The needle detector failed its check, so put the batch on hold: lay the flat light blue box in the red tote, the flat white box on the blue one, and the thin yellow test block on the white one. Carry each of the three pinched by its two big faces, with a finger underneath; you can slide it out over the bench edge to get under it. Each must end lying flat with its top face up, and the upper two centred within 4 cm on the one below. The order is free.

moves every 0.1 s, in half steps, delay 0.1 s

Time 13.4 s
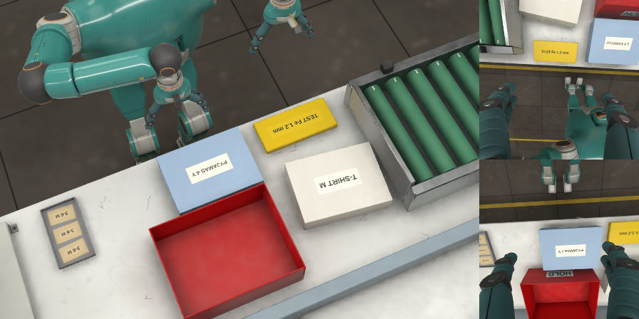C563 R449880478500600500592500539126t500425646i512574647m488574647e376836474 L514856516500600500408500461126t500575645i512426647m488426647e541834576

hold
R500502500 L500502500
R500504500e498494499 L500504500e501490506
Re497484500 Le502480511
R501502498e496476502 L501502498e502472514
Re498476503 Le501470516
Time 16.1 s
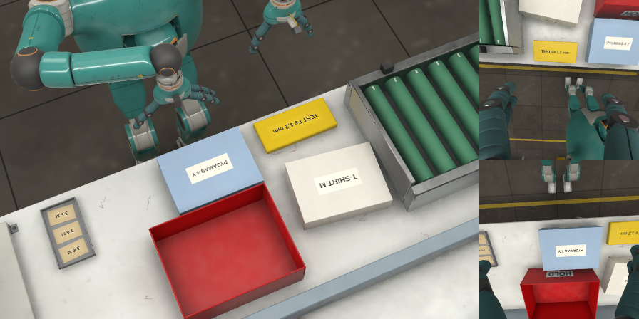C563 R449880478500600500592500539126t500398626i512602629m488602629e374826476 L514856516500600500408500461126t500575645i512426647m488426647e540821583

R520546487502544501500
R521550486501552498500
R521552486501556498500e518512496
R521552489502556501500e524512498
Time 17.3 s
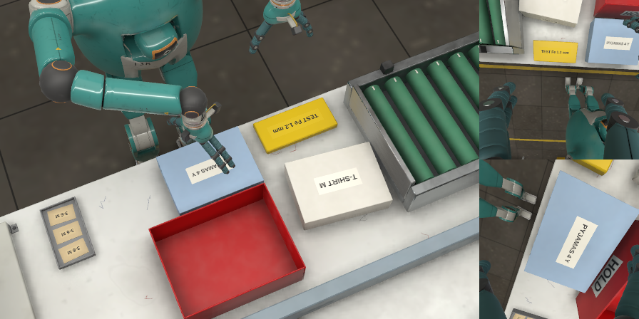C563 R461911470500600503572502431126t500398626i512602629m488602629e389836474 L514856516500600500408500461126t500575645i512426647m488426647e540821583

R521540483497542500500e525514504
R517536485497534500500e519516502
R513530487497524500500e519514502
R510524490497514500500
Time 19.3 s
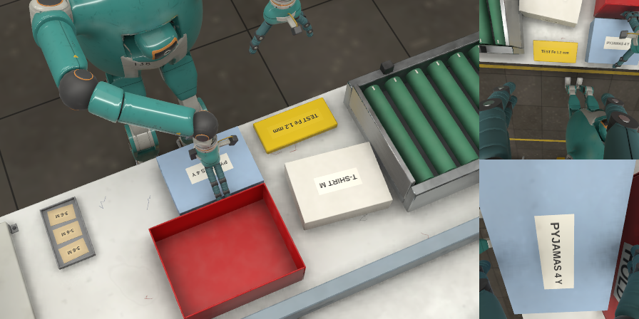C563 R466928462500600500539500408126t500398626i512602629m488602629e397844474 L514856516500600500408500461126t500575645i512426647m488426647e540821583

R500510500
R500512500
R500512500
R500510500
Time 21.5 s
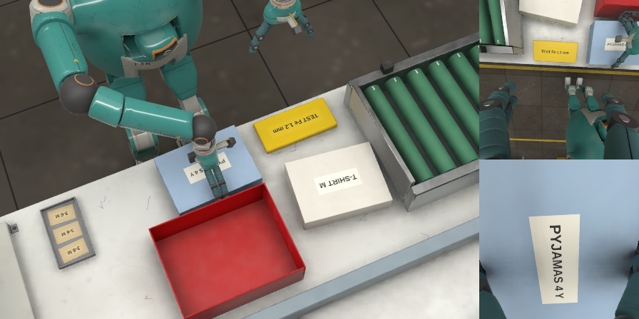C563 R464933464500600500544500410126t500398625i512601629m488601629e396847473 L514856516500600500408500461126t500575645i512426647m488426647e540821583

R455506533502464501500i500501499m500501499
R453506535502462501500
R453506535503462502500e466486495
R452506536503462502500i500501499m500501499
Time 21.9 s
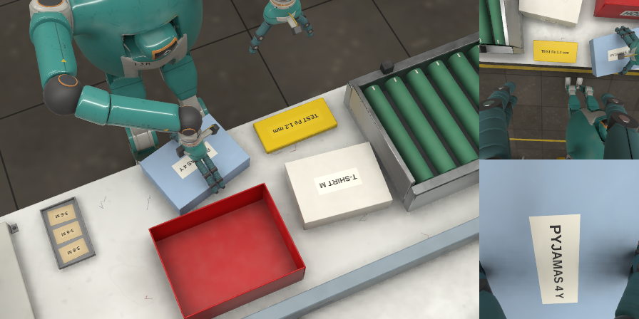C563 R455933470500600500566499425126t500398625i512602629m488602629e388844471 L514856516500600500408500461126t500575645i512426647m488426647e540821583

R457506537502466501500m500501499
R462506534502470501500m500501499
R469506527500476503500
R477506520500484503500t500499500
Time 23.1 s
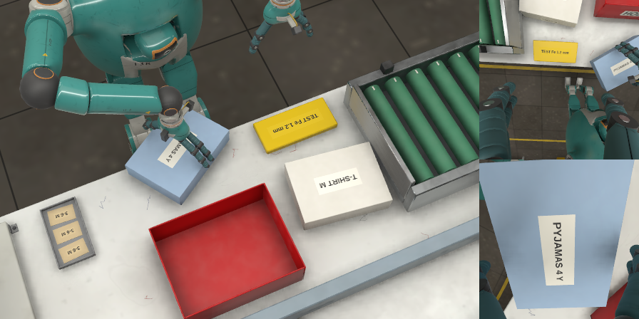C563 R445926479500600500585500447126t500398626i512601629m488602629e377837471 L514856516500600500408500461126t500575645i512426647m488426647e540821583

R487498510501492488500t500501501i500498501m500498501e466492499
R471498521504484475500t500510509i500489507m500489507e425494496
R462498524505480464500t500512510i500487508m500487508
R461500525506478456500t500512510i500487508m500487508
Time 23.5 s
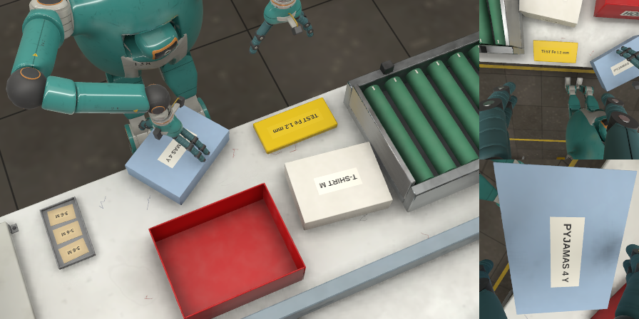C563 R441925482512599502588490453126t500403630i512595633m488596633e369836470 L514856516500600500408500461126t500575645i512426647m488426647e540821583

R459500527505478454500t500512509i500489507m500489507
R459502527505480451500t500511508i500488508m500488508
R459504527506482449500t500512507i500489507m500489507
R458508526504486448500t500512506i500489506m500489506
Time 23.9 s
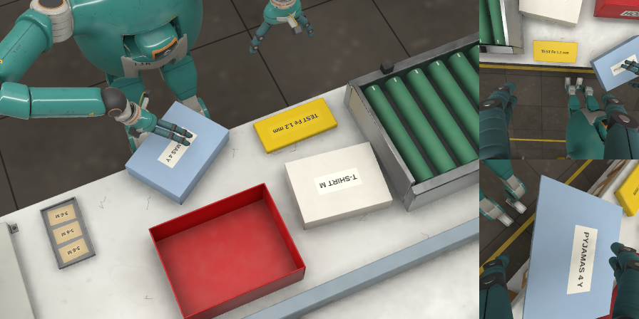C563 R433925488546588510585460467126t500417641i512581642m488582642e342843472 L514856516500600500408500461126t500575645i512426647m488426647e540821583

R459512524502490448500t500510503i500488503m500489503
R461514521500492450500t500507502i500489502m500489502
R474510511499496464500t500504500i500487500m500487500
R489508502499500479500t500503500i500488500m500488500
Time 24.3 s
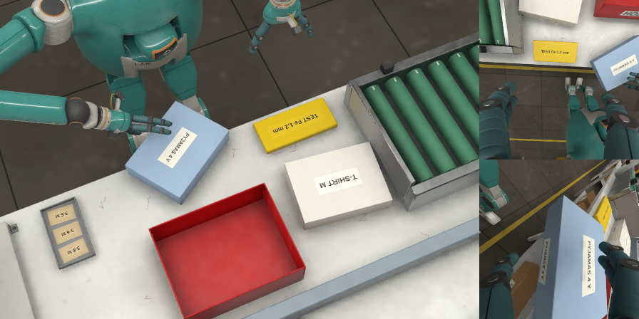C563 R425927493574566515567431472121t500429646i512567647m488568647e317853482 L514856516500600500408500461126t500575645i512426647m488426647e540821583

R497510500498500483500t500505500i500489500m500488500
R497510500497500485500t500510500i500488500m500488500
R494508501497500485500t500511500i500489500m500489500
R494508501498500486500t500510500i500496500m500495500
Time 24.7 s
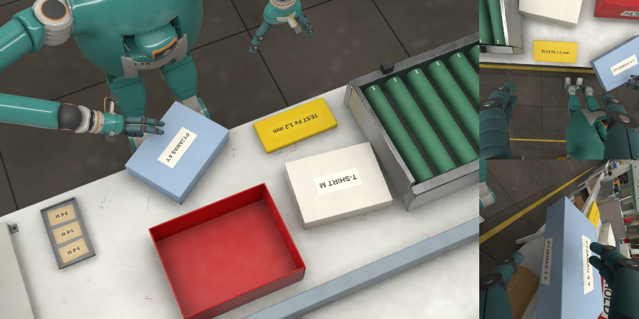C563 R424929493582556513558423474098t500437646i512552647m488553647e313856485 L514856516500600500408500461126t500575645i512426647m488426647e540821583

R494510498498500486500t500509500i500496500m500496500
R498510496495500484500t500509500i500498500
R499512494492502481500t500502500i500497500m500497500
R502512497491502483500t500512500i500488499m500488499
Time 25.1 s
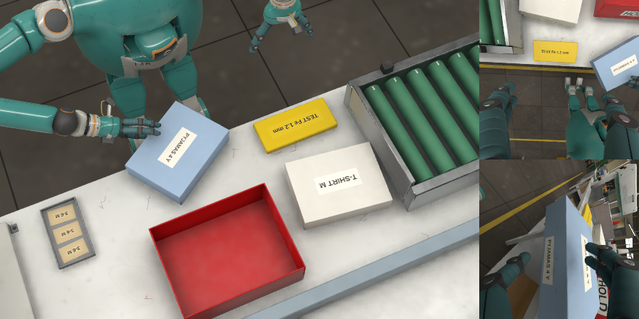C563 R423931493588547511548416476082t500448646i512548647m488548647e306867489 L514856516500600500408500461126t500575645i512426647m488426647e540821583

R504512495492502484500t500503500i500499500m500499500
R505512494492504484500t500508500i500495500m500495500
R506514492489506479500t500498499i500506500m500506500
R515516487482506471500m500504500
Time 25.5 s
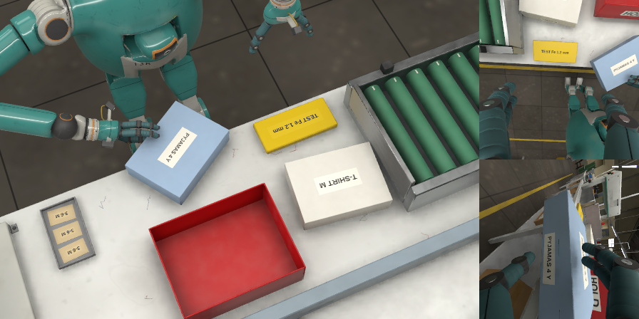C563 R424933491593536506537409481071t500454646i512542647m488542646e301882495 L514856516500600500408500461126t500575645i512426647m488426647e540821583

R519516482476508469500t500497500e497640576
R521512483478508473500i500502500
R518506489483506479500
R513502493487504487500
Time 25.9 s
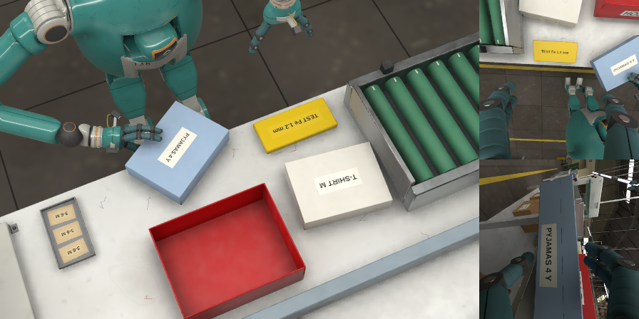C563 R428935488599516498516401494078t500452646i512547646m488546646e301910510 L514856516500600500408500461126t500575645i512426647m488426647e540821583

R509500494490504493500
hold
hold
hold
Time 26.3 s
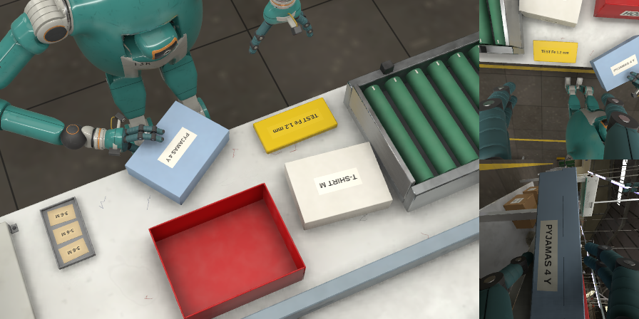C563 R430935487599511495511401499078t500452646i512547646m488546646e303919516 L514856516500600500408500461126t500575645i512426647m488426647e540821583

R500498503500500497500t500503500i500497500m500497500
R500496503t500511500i500489500m500489500
Rt500512500i500488500m500488500
R500498500t500510500i500488500m500488500
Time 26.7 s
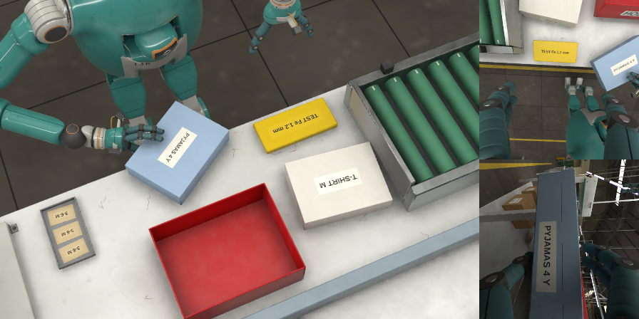C563 R430935487599510495510400500066t500458646i512541647m488541646e303920517 L514856516500600500408500461126t500575645i512426647m488426647e540821583

R500500500500498500500t500503500i500498500m500499500
Rt500505499i500496500m500497500
R500500500500500500500t500512498i500493499m500492499
R500496500t500519495i500486497m500486497
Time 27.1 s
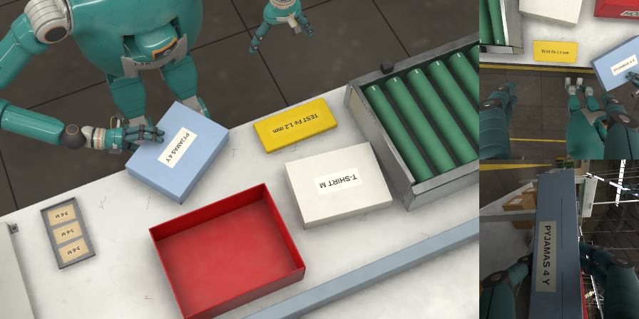C563 R430935487599510496510401500053t500464646i512534647m488534646e303920517 L514856516500600500408500461126t500575645i512426647m488426647e540821583

R501484498510500500500t500519495m500487497
R506466495516500499500t500521495i500484497m500484497
R517438488511500498500
R527414481503498500500
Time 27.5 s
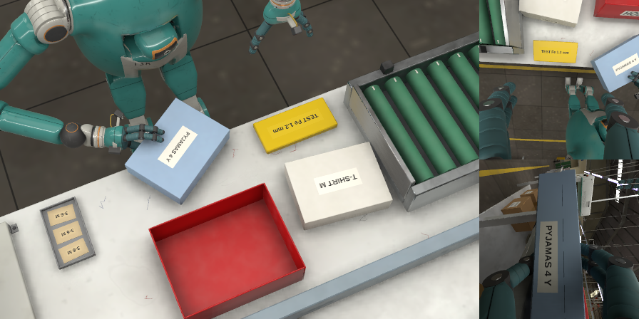C563 R431930486599510496510401492049t500466645i512532646m488532646e303916513 L514856516500600500408500461126t500575645i512426647m488426647e540821583

R537410471490498500500
R546418460479500501500
R546432452478502503500
R544444446482506504500e546410430
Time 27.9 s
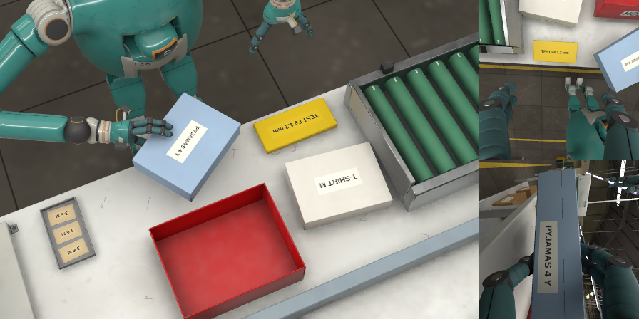C563 R440911479599511495511401501049t500466645i512532647m488532647e307896493 L514856516500600500408500461126t500575645i512426647m488426647e540821583

R542452442486510505500e549416442
R542458439492514507500e552416449
R541464436500516507500e554420456
R541468430504518508500e556424462
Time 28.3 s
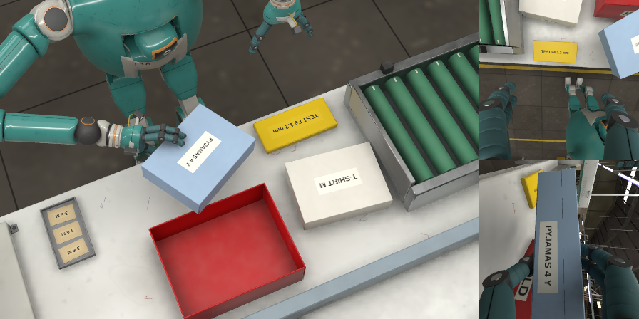C563 R449902465598515486516402507049t500466645i512532647m488532647e318877479 L514856516500600500408500461126t500575645i512426647m488426647e540821583

R542468429508520509500e561424469
R542470429512522511500e568418474
R541474430514522511500e573408480
R538480433516522509500e581398489
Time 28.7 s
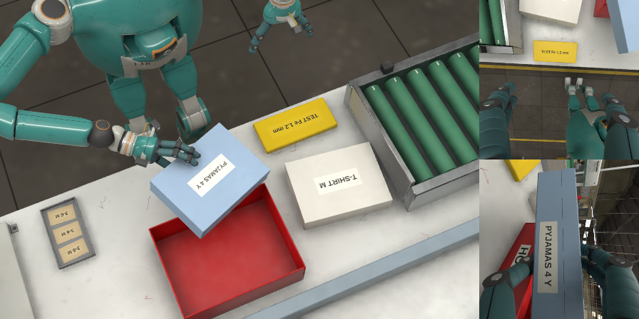C563 R458897449593524473524403496049t500466645i512532647m488532647e331860472 L514856516500600500408500461126t500575645i512426647m488426647e540821583

R537474432517524508500e589384502
R539474426521528509500e609378515 Le499496502
R541472420524532508500e625380530
R539474419524534505500e630398541
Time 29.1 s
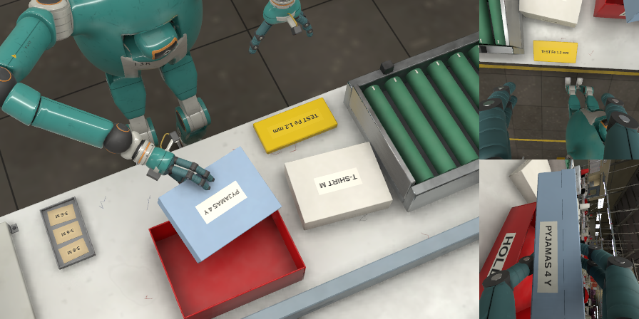C563 R466893433585536461528407476049t500466645i512532647m488532647e351836472 L514856516500600500408500461126t500575645i512426647m488426647e540821583

R535472424522532504500e623422546
R530476437518528503500e604450542
R524486453513522502500e580474531
R516524469510512503500e560506508
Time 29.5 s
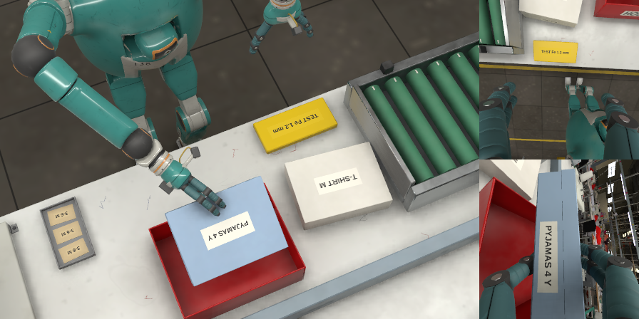C563 R473888417574545450523413456049t500466645i512532647m488532647e376819480 L514856516500600500408500461126t500575645i512426647m488426647e540821583

R509554482506504502500
R505572486506502502500
R507566485504500501500
R507566485504500501500
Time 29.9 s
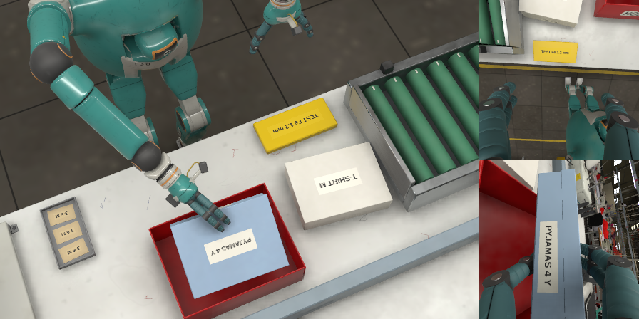C563 R475900413571550450523417450049t500466645i512532647m488532647e385824479 L514856516500600500408500461126t500575645i512426647m488426647e540821583

R504562488504500501500
R503544492
R501526496500500500500
R501518498
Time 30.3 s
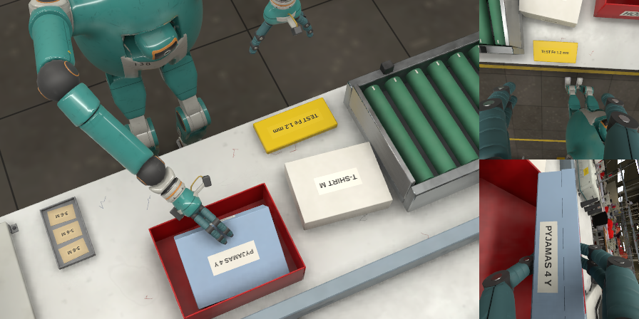C563 R476912410570552451524418448049t500466645i512532647m488532647e387834474 L514856516500600500408500461126t500575645i512426647m488426647e540821583

R500518500
R500512500
hold
hold
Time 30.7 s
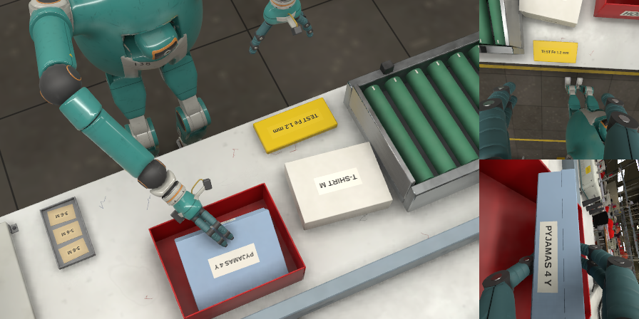C563 R476915410570552451524418448049t500466645i512532647m488532647e388837473 L514856516500600500408500461126t500575645i512426647m488426647e540821583

R500498503498500503500t500519495 Lt500499500i500501500m500501500
R506506502498496519500t500509499i500493499m500493499 Lt500495500i500505500m500505500
R512512501498490536500t500499500i500501500m500501500 Li500505500m500505500
R515520504496488545500t500499500i500502500m500502500 Lt500496501i500503501m500503501
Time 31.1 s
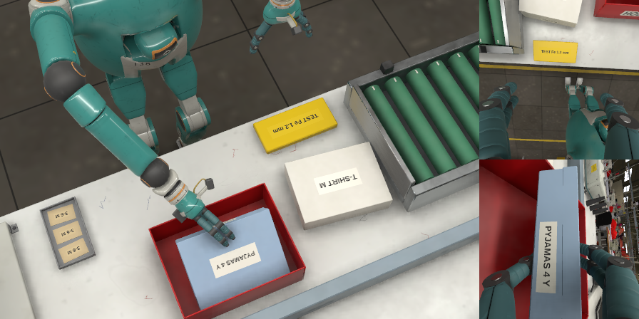C563 R477915410567557452532420449050t500465646i512532646m488532647e390836475 L514856516500600500408500461126t500572646i512429647m488429647e540821583

R515522504496490545500t500499499i500503500m500503500e556502525 Lt500486504i500511503m500511503
R510518500500498530500t500499499i500502500m500504500 Lt500497501i500503501m500503501
R504520495505506516500t500494500i500505500m500509500 Lt500490502i500509502m500509502
R501524496507508510500t500484500i500513500m500518500 Lt500485502i500512502m500512502
